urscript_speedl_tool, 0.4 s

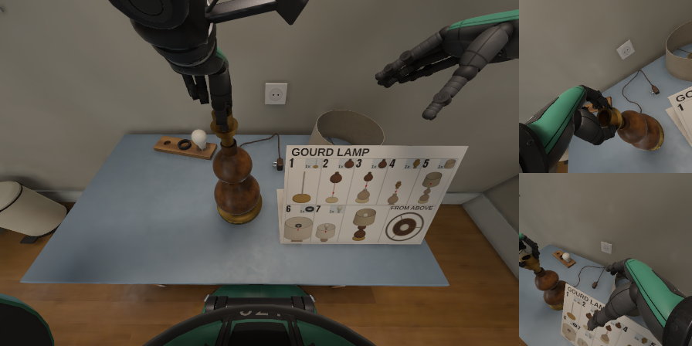R 241 149 280, -57 82 -11, -17 1 99, 96, tips 15 -12 123, 21 106 124, 4 106 125, -13 107 122, -28 104 102. L -68 196 277, -1 100 -1, 11 -1 -99, 32, tips 16 -24 124, 24 -71 125, 6 -72 125, -10 -40 65, -21 -39 59. Base. Head 0 45. Camera 549, 0 80 60, 100 0 0

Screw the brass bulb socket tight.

speedl(in_tool([0.000, 0.000, 0.000, 0.00, 0.00, 0.00]), a=5) # right
rq_move(0) # right
set_thumb([0.000, 0.000, 0.000]) # right
set_index([0.000, 0.000, 0.000]) # right
set_middle([0.000, 0.000, 0.000]) # right
set_ring([0.000, 0.000, 0.000]) # right
set_little([0.000, 0.000, 0.000]) # right
speedl(in_tool([-0.001, 0.000, 0.000, -0.02, 0.00, 1.95]), a=5) # left
rq_move(215) # left
set_thumb([-0.001, -0.016, -0.006]) # left
set_index([-0.001, 0.014, -0.005]) # left
set_middle([0.000, 0.015, -0.003]) # left
set_ring([0.000, 0.000, -0.006]) # left
set_little([0.002, 0.000, -0.006]) # left
set_base([0.000, 0.000, 0.000])
set_head([0.00, 0.00])
